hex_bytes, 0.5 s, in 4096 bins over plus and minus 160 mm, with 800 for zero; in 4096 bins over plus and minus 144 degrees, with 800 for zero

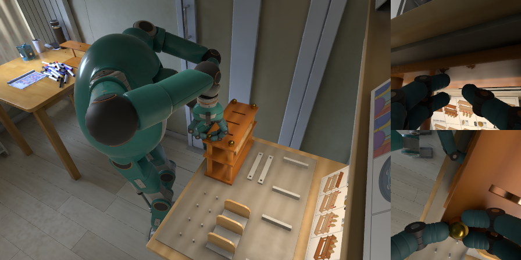R 16 565 599, 1 100 2, 100 -1 -1, 11, tips 0 -15 128, 12 13 130, -12 13 130. L 65 710 680, 44 61 -66, 83 1 55, 12, tips 0 15 145, 12 -14 146, -12 -14 147. Base. Camera 753, -3 66 75, 100 5 0

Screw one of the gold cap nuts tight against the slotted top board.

81C8098028017FEB8BFFF8008237F68007D67FA8007D47F7800800800800800800E23800800800800800800800800800800800800
